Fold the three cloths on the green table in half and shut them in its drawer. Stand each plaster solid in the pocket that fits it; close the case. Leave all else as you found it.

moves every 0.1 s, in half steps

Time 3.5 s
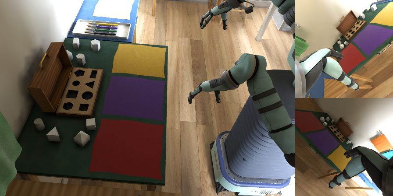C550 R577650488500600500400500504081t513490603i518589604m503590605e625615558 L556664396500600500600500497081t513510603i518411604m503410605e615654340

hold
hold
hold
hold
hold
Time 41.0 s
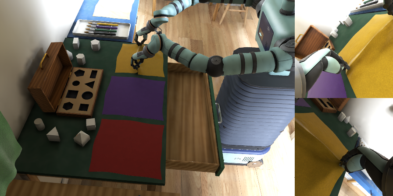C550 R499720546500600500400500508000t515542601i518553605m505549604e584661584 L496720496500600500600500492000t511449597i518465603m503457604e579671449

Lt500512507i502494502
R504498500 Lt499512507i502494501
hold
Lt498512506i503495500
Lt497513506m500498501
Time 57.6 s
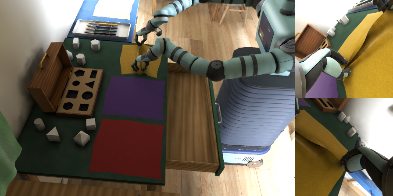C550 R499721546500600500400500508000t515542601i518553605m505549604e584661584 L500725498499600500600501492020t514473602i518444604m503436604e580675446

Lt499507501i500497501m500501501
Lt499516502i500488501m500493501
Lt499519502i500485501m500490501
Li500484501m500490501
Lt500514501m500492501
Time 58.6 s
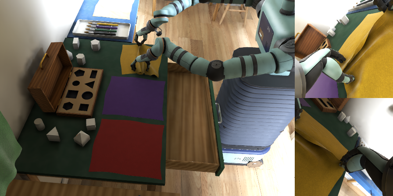C550 R499721546500600500400500508000t515542601i518553605m505549604e584661584 L500725498499600500600501492053t513493604i518429605m504426605e580675446

Lm500500501
Lt500499500i500503500
Lt501489500i500507500m500503500
Lt501477498i500513499m500507499
Lt502470495i500516498m500510499
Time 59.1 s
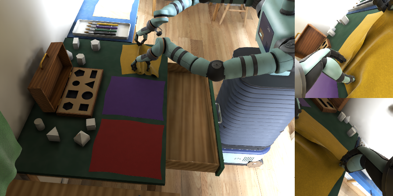C550 R500720546500600500400500508000t515542601i518553605m505549604e584661584 L500725498499600500600501492048t513492605i518435605m504428605e580675446

Lt502474495m500509499
Lt501481495i500510498m500509499
Lt500496499i500506499m500508499
Lt499503502i500502500m500506500
Lt499506503
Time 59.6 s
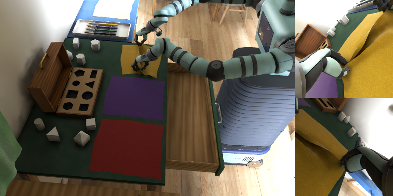C550 R499721546500600500400500508000t515542601i518553605m505549604e584661584 L500725498499600500600501492012t514467601i518448603m504439604e580675446

Lt499506503i500499501
Lt500505502i500499501m500503501
Lt500504501i500498501
Li500499501
hold
Lt500502501i500499501
Lt500497500i500501500m500504500
Lt501488497i500507498m500507499
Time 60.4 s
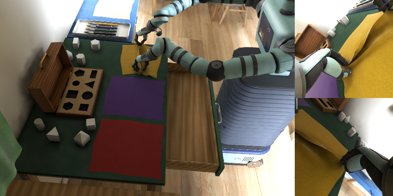C550 R499720546500600500400500508000t515542601i518553605m505549604e584661584 L500725498498600500600502492020t513475604i518447605m504439605e580675446

Lt502479492i499513495m500511497
Lt502478490i499515494m500512496
Lt502483492m500510497
hold
Li500513496
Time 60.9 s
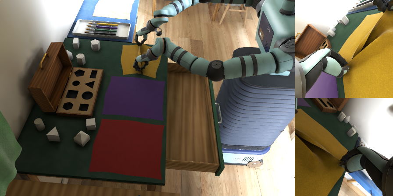C550 R499720546500600500400500508000t515542601i518553605m505549604e584661584 L500725498499600500600501492001t515464601i517451603m504450603e580675446

Lt501485493i500514495m500503499
Lm500504499
Lt500484493i499515494
Lm500505499
hold
Lt501483492i500516494
hold
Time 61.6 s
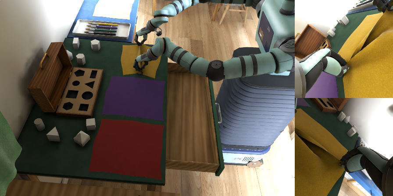C550 R499721546500600500400500508000t515542601i518553605m505549604e584661584 L500725498499600500600501492000t514463602i515451604m503451603e580675446

Lm500505498
Lt502482491i502517493
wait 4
Lt502484493i503515494m501503499
Lt500503502i503499501m500488503
Lt499532505i502472503m500470504
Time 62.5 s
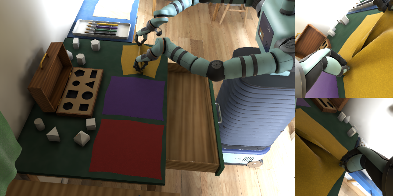C550 R500720546500600500400500508000t515542601i518553605m505549604e584661584 L500725498499600500600501492003t515465603i517451605m503448604e580675446

Lt498543502i501462500m500464503
Lt499548496i501457497m500467500
Lt500541491i502471493m500472495
Lt500533489i501490497m500478494
Lt500510496i501500500m501480494
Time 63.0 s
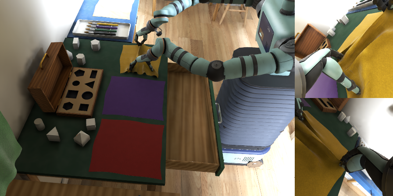C550 R499721546500600500400500508000t515542601i518553605m505549604e584661584 L500726498499600500600501492081t513521599i518409603m503404603e580675446

Lt500495502i500502501
Lt500490504m500503501
Lt500491504i500502501m500510504
Lm500511504
hold
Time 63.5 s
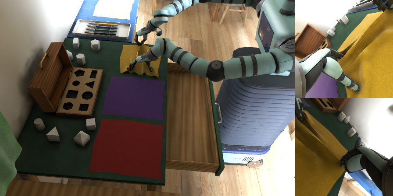C550 R499720546500600500400500508000t515542601i518553605m505549604e584661584 L500725498499600500600501492081t513512603i518411604m504406604e580675446

Lt500497501m500505501
Lm500505502
Lm499506502
Li500499500m499506502
Lm500507502
Lm500507501
Lm500507501
Lm500508501
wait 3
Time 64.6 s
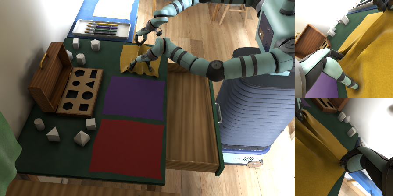C550 R499721546500600500400500508000t515542601i518553605m505549604e584661584 L500725498498600500600502492081t513510603i518412605m503410605e580675446

hold
hold
Lt499500500m500507501
hold
hold
hold
hold
Lm500506501
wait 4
L506494498m500505501
L506490498
L504484499
L504478499t500501500m500497500
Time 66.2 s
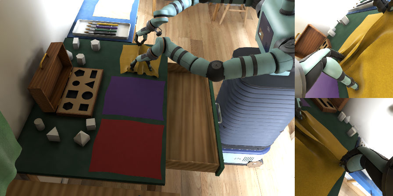C550 R499721546500600500400500508000t515542601i518553605m505549604e584661584 L500724498499600500600501492081t512510603i518412605m503415606e580674445

L504478499m500495499
L504480499
L503484501
L503490501
hold
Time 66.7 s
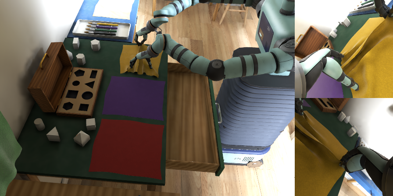C550 R499721546500600500400500508000t515542601i518553605m505549604e584661584 L500720498499600500600501492081t512511603i518412605m503411605e579673445

L504494499
hold
hold
L504496499501500504500
L506496498502500510500
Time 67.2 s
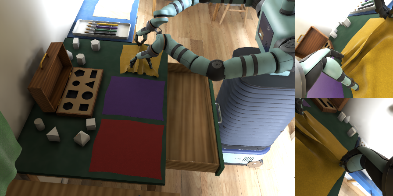C550 R499721546500600500400500508000t515542601i518553605m505549604e584661584 L500720498498600500600502492081t512511603i518412605m503410605e580673444

L505496496501500515500
L504496494501500519500
L507496495502500521500
L505496496502500523500
L504498499503500518500
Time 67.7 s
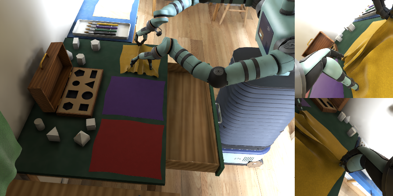C550 R499721546500600500400500508000t515542601i518553605m505549604e584661584 L500719497480598502598520492081t512511603i518412605m503410605e581677437

L504500499502500512500e502504493
L504506499500500506500
L504510499
L502512499
L503510501
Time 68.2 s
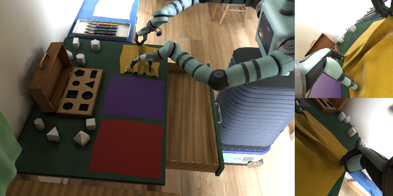C550 R499721546500600500400500508000t515542601i518553605m505549604e584661584 L500722497474597502596526492081t512511603i518412605m503410605e582678436

L504504500
L504500499t501500500
hold
hold
R506498500 L510500498t502501500
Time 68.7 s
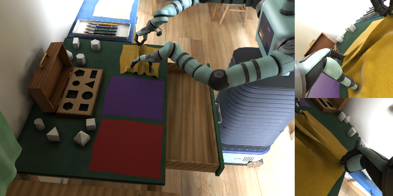C550 R500721546500600500400500508000t515542601i518553605m505549604e584661584 L501722497475597502596525492081t512510603i518412605m503410605e582679436

R508500499 L518500497
R511500500 L523500498
R511500500 L525502497
R510500498 L526502496t501506498
R510500498 L526502496t501508497
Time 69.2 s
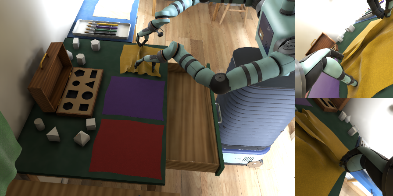C550 R502722546500600500400500508000t515542601i518553605m505549604e585661586 L506722496474597502596526492081t513504605i518412605m503410605e583680433

R509500501 L525502497t501510497
R509500501 L525502497t501511496
R510500498 L525502499t500512496
R510500498 L525502497t500511496
R510500498 L525500497t503509496
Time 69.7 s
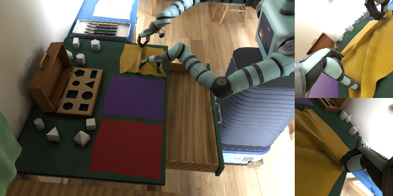C550 R503723546500600500400500508000t515542601i518553605m505549604e585661588 L512722496474597502596526492081t514512603i518412605m503410605e585682429

R508500499 L521500498t503507497
L513500499t500505497
L506500498t498502499
L504500499t497501499
Lt497500500
L504498499t496499500
L501492497t496499501
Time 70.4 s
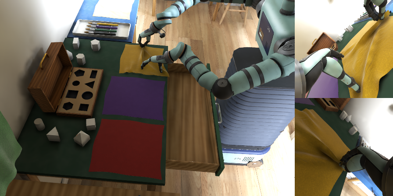C550 R504723546500600500400500508000t515542601i518553605m505549604e586661588 L514722496475597502596526492081t514515601i518412605m503410605e586683428

L497484499t497498501
L496480500t499497501e494484502
Re500512496 L497480499t501497501
hold
hold
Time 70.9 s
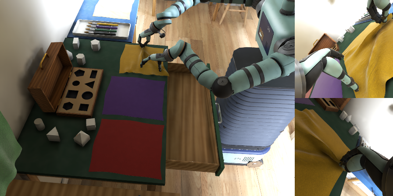C550 R504723545500600500400500508000t515542601i518553605m505549604e586662588 L513719496474597502596526492081t512511603i518412605m503410605e585680428

hold
hold
hold
L500498500
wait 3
L501496502499500498500t500493502i500506501m500506500
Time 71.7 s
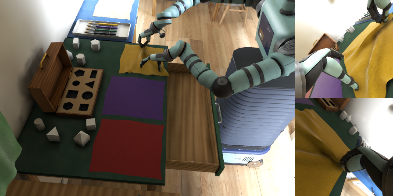C550 R504723545500600500400500508000t515542601i518553605m505549604e586662588 L513719496474597502596526492081t513511603i518412605m503410605e585680428

L496498501500500496500t500487502i500512501m500512500
L492498501500500494500t500487501i500511500m500512500
L490498502499500492500i500507499m500512500
L491498504499500492500t500494500i500507499m500512500
L493498503499500492500i500511500m500512500
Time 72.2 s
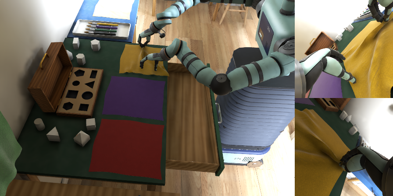C550 R504723545500600500400500508000t515542601i518553605m505549604e586662588 L510720496481598502598519492057t513496606i518425605m503427605e583679431

L492498501499500492500t500498498m500505500
L490498502499500492500t500493499i500505500m500505500
L490498502499500492500t500498500i500502500m500502500
L491498504499500492500t501483499i500512498m500508499
L491498504501500491500t500498500i500501500m500501500
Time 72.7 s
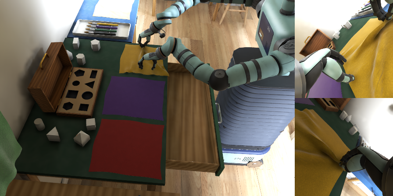C550 R504723545500600500400500508000t515542601i518553605m505549604e586662588 L507720497489599501599511492041t513490605i518437605m504436605e582677435

L492500501501500491500t500496500
L492500501499500492500
L490498502499500492500
L493496503500500494500
L496498501499500496500
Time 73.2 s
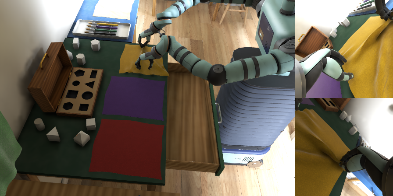C550 R504723545500600500400500508000t515542601i518553605m505549604e586662588 L504721498497600501600503492038t513486605i518436606m503436605e580675440

hold
hold
hold
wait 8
L502502499
L502510499
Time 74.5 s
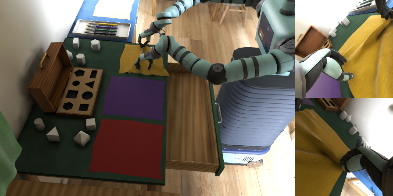C550 R504723545500600500400500508000t515542601i518553605m505549604e586662588 L504722498498600500600502492038t513486605i518436606m503436605e580675441

L502512499
L502512499
L504512500
L504510500
L504506499
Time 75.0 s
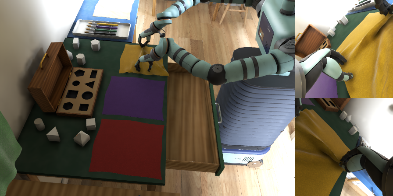C550 R504723546500600500400500508000t515542601i518553605m505549604e586662588 L504725498498600500600502492037t512485604i518436606m503436605e581676442

Lt501501500
hold
Lt501502500
Lt501498500i500503500m500503500
Lt500496500i500505500m500505500
Li500506500
Li500506500m500505500
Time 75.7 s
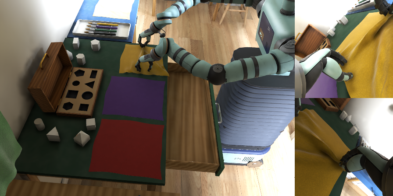C550 R504723546500600500400500508000t515542601i518553605m505549604e586662588 L504725498498600500600502492032t512484604i518440606m503439605e581676442

Lt501496500i500506500m500505500
Li500506500m500505500
Lt501495500i500507499m500505500
Lt501499500i500508499m500505500
Li500503499m500505500
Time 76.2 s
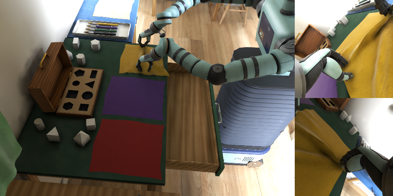C550 R504723545500600500400500508000t515542601i518553605m505549604e586662588 L504725498498600500600502492026t512484605i518446605m504446605e581676442

Lm500505500
Lm500505500
Lm500505500
Lm500506500
Lt501489499i500505499m500503499
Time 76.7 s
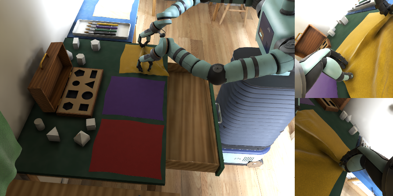C550 R504723546500600500400500508000t515542601i518553605m505549604e586662588 L504725498498600500600502492024t512485604i518446605m503451606e581676442

Lt503472492i499516494m500509495
Lt505459482i499525488m501514492
Lt506458478i499524487m501514492
Lt504470482i499518490m500510495
hold
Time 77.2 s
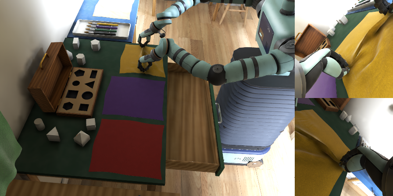C550 R504723545500600500400500508000t515542601i518553605m505549604e586662588 L504726498498600500600502492000t513468601i517457602m505459602e581677442

Lt505469482i499520489m500510495
Li499521489m499511495
Lt505469481m499512494
Lt505467480i498523487m500513494
Lt505466479i498524486m501513493
hold
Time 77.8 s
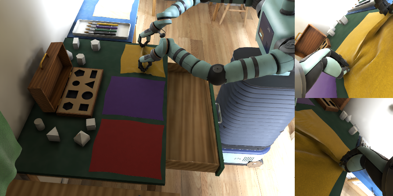C550 R504723546500600500400500508000t515542601i518553605m505549604e586662588 L504725498498600500600502492000t513468602i518458604m504462603e581677442

Li498524486m501513493
Lt506465478i497524485
Li497525485m501513492
Lt506464478m501514492
Lt506464477i497525484
Lt506463477i497526484
hold
Lt506462476
Li497527483
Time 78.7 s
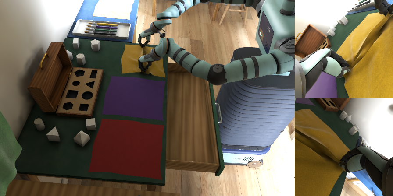C550 R504723546500600500400500508000t515542601i518553605m505549604e586662588 L504725498498600500600502492000t513468603i518459605m504463605e581677442

Lm502514491
hold
hold
Lt507462475
Li496527482
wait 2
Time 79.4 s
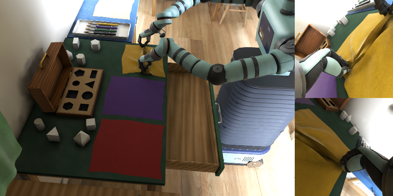C550 R504723546500600500400500508000t515542601i518553605m505549604e586662588 L504725498498600500600502492000t513468603i518459605m503463605e581677442

R502492499 L500498496
R502488499 L500490496
R502484499 L501482497
R504482499 L503478497500500500500
R504482499 L503478497m502514490
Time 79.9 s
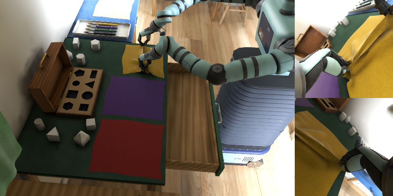C550 R504720545500600500400500508000t515542601i518553605m505549604e586661589 L504722498498600501600502492000t512465602i519458605m503463605e580675441

R502484499 L503478497t507464476
R503484501 L503478497
R503484501 L503478497i495530481
R503486501 L503478497
R504488499 L502480495
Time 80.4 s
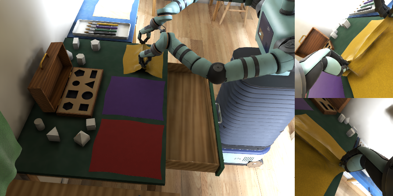C550 R504717545500600500400500508000t515542601i518553605m505549604e586659589 L504717498498600501600502492000t512462602i519457606m503462606e580673441

R502490499
R503494501
hold
hold
hold
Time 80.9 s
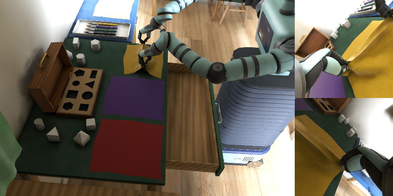C550 R504716545500600500400500508000t515542601i518553605m505549604e586658589 L504716498498600501600502492000t513462602i519456606m503462606e580673440

L503496497
hold
hold
hold
hold
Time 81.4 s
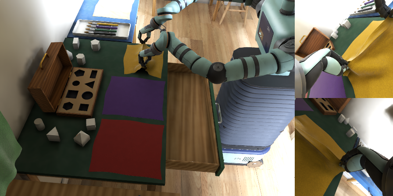C550 R504716545500600500400500508000t515542601i518553605m505549604e586658589 L504716498498600501600502492000t513462602i519456606m503462606e580673441

hold
hold
hold
hold
hold
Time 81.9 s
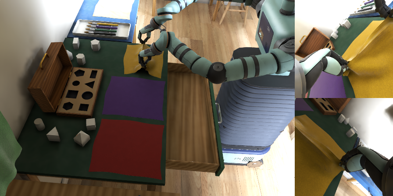C550 R504716545500600500400500508000t515542601i518553605m505549604e586658589 L504716498498600500600502492000t513461601i519456606m503462606e580673441

hold
hold
hold
hold
hold
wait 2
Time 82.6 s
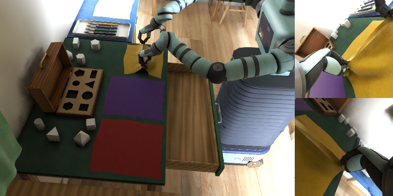C550 R504716545500600500400500508000t515542601i518553605m505549604e586658589 L504716498498600500600502492000t513461601i519456606m503462606e580673441

hold
hold
hold
hold
hold
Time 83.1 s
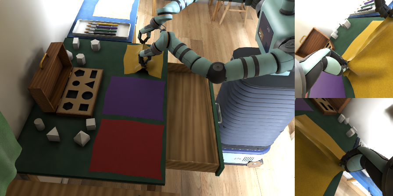C550 R504716545500600500400500508000t515542601i518553605m505549604e586658589 L504716498498600500600502492000t512461601i519456606m503462606e580673441

hold
hold
hold
hold
Li494532480
hold
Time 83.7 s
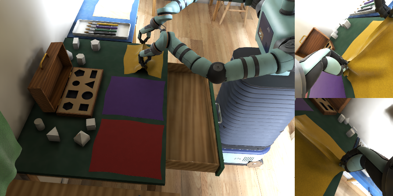C550 R504716545500600500400500508000t515542601i518553605m505549604e586658589 L504716498498600500600502492000t512460601i519456606m503461606e580673441

hold
Lt506470478
hold
hold
hold
